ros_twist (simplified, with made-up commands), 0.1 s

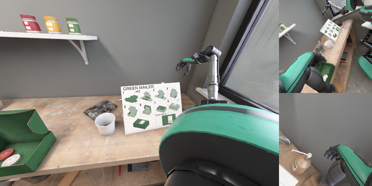R 308 -789 321, 27 -12 -95, 88 -38 30, 63, tips 15 8 124, 21 85 126, 3 85 126, -12 86 121, -27 88 110. L 478 298 332, -7 -14 -99, -10 99 -14, 76, tips 15 -1 125, 21 -92 126, 4 -92 125, -13 -93 122, -28 -94 108. Base. Head -48 28. Camera 84 -68 524, 57 -65 -50, -74 -67 4

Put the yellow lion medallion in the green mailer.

right_twist: {linear: {x: 0.000, y: 0.000, z: 0.000}, angular: {x: 0.00, y: 0.00, z: 0.00}}
right_gripper: {position: 0.063}
right_thumb: {thumb_x: 0.000, thumb_y: 0.000, thumb_z: 0.000}
right_index: {index_x: 0.000, index_y: 0.000, index_z: 0.000}
right_middle: {middle_x: 0.000, middle_y: 0.000, middle_z: 0.000}
right_ring: {ring_x: 0.000, ring_y: 0.000, ring_z: 0.000}
right_little: {little_x: 0.000, little_y: 0.000, little_z: 0.000}
left_twist: {linear: {x: 0.000, y: 0.000, z: 0.000}, angular: {x: 0.00, y: 0.00, z: 0.00}}
left_gripper: {position: 0.076}
left_thumb: {thumb_x: 0.000, thumb_y: 0.000, thumb_z: 0.000}
left_index: {index_x: 0.000, index_y: 0.000, index_z: 0.000}
left_middle: {middle_x: 0.000, middle_y: 0.000, middle_z: 0.000}
left_ring: {ring_x: 0.000, ring_y: 0.000, ring_z: 0.000}
left_little: {little_x: 0.000, little_y: 0.000, little_z: 0.000}
cmd_vel: {linear: {x: -0.066, y: -0.182}, angular: {z: 0.07}}
head: {pan: 0.00, tilt: 0.00}
